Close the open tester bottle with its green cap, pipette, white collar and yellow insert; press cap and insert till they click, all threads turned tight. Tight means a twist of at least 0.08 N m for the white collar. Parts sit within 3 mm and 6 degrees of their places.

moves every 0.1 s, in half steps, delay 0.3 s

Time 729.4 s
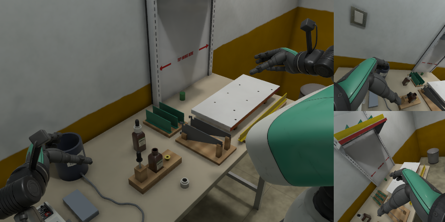C534 R566597457416545531537505593096t515488623i521606624m504606625r487607622l472604602e647643404 L440615383549552570577512437096t515512623i521394624m504394625r487393622l472396602e476660299

hold
B502496502
B508486507
B515474515
B522462521
L503502514 B527454525
B530450526
B529452526
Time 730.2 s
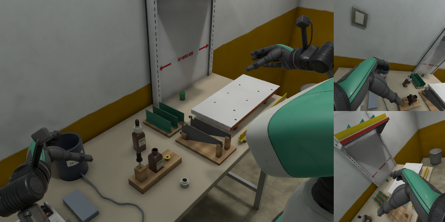C534 R563597463415545529534504594096t515488623i521606624m504606625r487607622l472604602e646643412 L440614386547551572579512440096t515512623i521394624m504394625r487393622l472396602e477660303

B526457524
B521465520
B514475514
B507488507
hold
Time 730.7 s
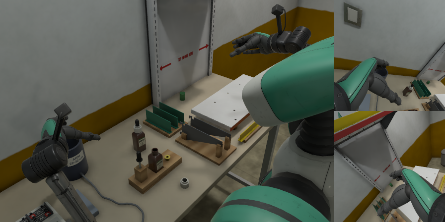C534 R555598493413545520525505597096t515488623i521606624m504606625r487607622l472604602e642643447 L440615404540552576584512448096t515512623i521394624m504394625r487393622l472396602e484660323

R500492487
hold
hold
hold
hold
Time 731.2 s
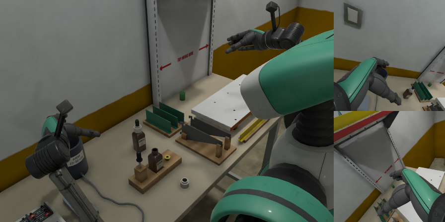C534 R553597496413545519523505597096t515488623i521606624m504606625r487607622l472604602e640643456 L439615405538552577585512449096t515512623i521394624m504394625r487393622l472396602e486660328

hold
hold
hold
Ri501500500r500495501
Rm501500500r500472499l501485506
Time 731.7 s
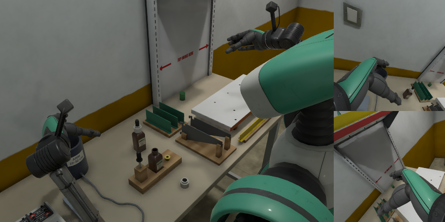C534 R553597497413545519523505597096t515488623i521606624m504606625r487607622l472604602e640643456 L439615406539552576585512449096t515512623i521394624m504394625r487393622l472396602e486660329

Ri502500500m502500500r501440477l505454502
Rr502441452l507436478
Rr504465447l506452454
Rr502491466l504479458
Rl501499476
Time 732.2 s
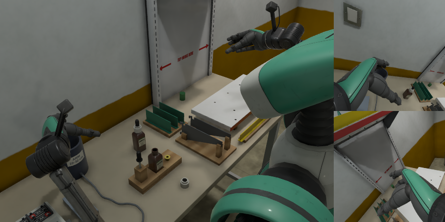C534 R553597497413545519523505597096t515488623i523605624m505606625r485560612l473573609e640643456 L439615406539552576585512449096t515512623i521394624m504394625r487393622l472396602e486660328

Rr500500497
R497502497499498498500t500504501i501493501m500496500l501501497
R488512490500494494500t500510501i501487501m500490500
R478520480500490489500t500511501i500486501m500488500
R469528473501486485500t500512500i500488500m500488500
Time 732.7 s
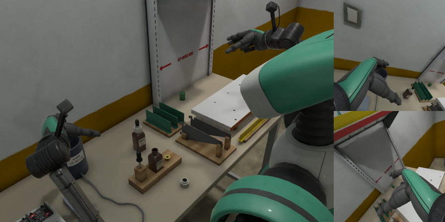C534 R553598497413545518523505597096t515488623i523604625m506606625r490540567l479539560e640643456 L439615406539552576585512449096t515512623i521394624m504394625r487393622l472396602e486660328

R461534467501482480500t500512500i500489500m500488500
R449546459503476473500t500513500i500489500m500488500
R438554452504472469500t500514500i500489500m501488500
R434558447503470467500t500512500i500488500m501488500
R433560443506468468500t500510500i500495500m500488500
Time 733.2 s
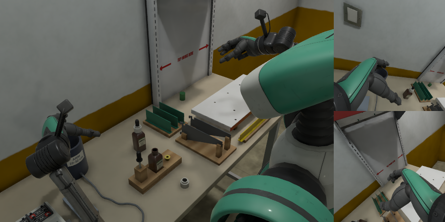C534 R545605490418556508511502599067t515505624i524585626m506589625r490540566l479539560e641641458 L439615406538552576585512449096t515512623i521394624m504394625r487393622l472396602e486660328

R432562441507466468500t500508500i500494500m500495500
R432560441509464467500t500502500i500497500m500495500
R433558443512464468500t500502500m500498500
R434558445513464470500t500506499i500496499m500495499r500500499l500500499e448334521
R436558446513462470500t499500500i500500499m500499500
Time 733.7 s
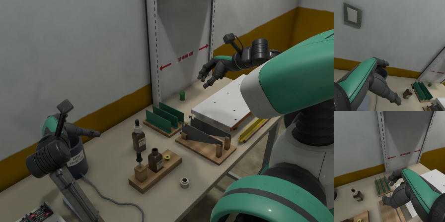C534 R528623474440579491481497598037t515521624i524572626m506573625r490540566l479539560e640623466 L439615406538552576585512449096t515512623i521394624m504394625r487393622l472396602e486660328

R435556445515462471500t500501500i500501500
R439552448516462473500t500498500
R441552447517460475500
R441556449519460476500r500500501
R444564450518460479500e384478491
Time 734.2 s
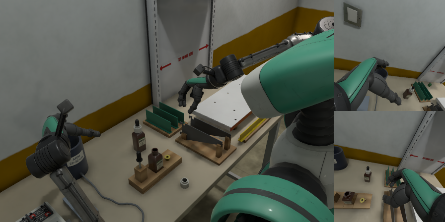C534 R512640460469594487449495586032t515523624i524571625m506570625r490540566l479539559e623582470 L439615406538552576585512449096t515512623i521394624m504394625r487393622l472396602e486660328

R449576452516462479500e394520506
R456584461515468482500e405546513
R468584471511478490500e428562517
R481576481507488495500e450560516
R491554493502494499500
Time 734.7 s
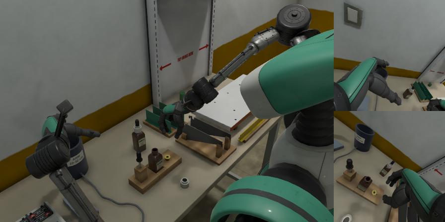C534 R499658448495600496421499562033t515523624i524571625m506570625r490540566l479539559e593572469 L439615406538552576585512449096t515512623i521394624m504394625r487393622l472396602e486660328

R497532499
R500514500
hold
hold
R501506502
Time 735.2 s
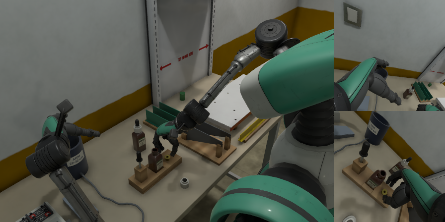C534 R496673445500600500416500555033t515523624i524571625m506570625r490540566l479539559e580583471 L439615406538552576585512449096t515512623i521394624m504394625r487393622l472396602e486660328

R501512504499502498500
R504522505
R504526505t500502500i500497500m500497500
R501524504t500504500i500495500m500495500
R501518502500502500500i500495500m500495500
Rt500503501i500495500m500495500
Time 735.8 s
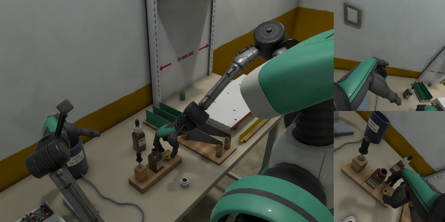C534 R496677445500600499417501555033t515523624i524571625m506570625r490540566l479539559e579585472 L439615406539552576585512449096t515512623i521394624m504394625r487393622l472396602e486660328

Rt500503501i500495500m500495500
Rt500504500i500495500m500495500
Rt500506500i500495500m500495500
R500500500t500506500i500495500m500495500
Rt500500499m500497500
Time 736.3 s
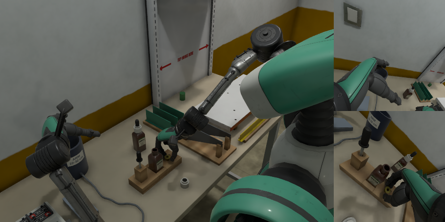C534 R496680446500600499417501556022t515527625i524564625m506563625r490540566l479539559e578587472 L439615406539552576585512449096t515512623i521394624m504394625r487393622l472396602e486660328

Rt500502499i499499499m500499499r500500499
Rr500500498l500500499
hold
Rr500501498l500500498
R500496500
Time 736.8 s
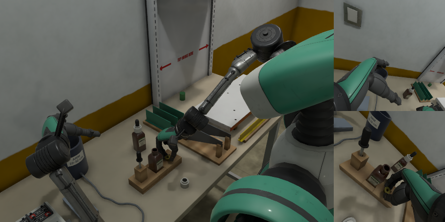C534 R496680446500600499417501556016t515529625i524560626m506559626r490540566l479539559e578587472 L439615406539552576585512449096t515512623i521394624m504394625r487393622l472396602e486660328

R500486500
R500468500
R497442497
R492420490
R479414478
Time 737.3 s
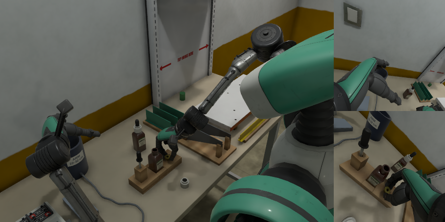C534 R496679446500600499417501556016t515529625i523561625m507560625r490541564l478539557e578586472 L439615406539552576585512449096t515512623i521394624m504394625r487393622l472396602e486660328

R466420465e486474484
R459444462e471498489
R460470465e464502488
R475496477e472508493
R490512489e484518502
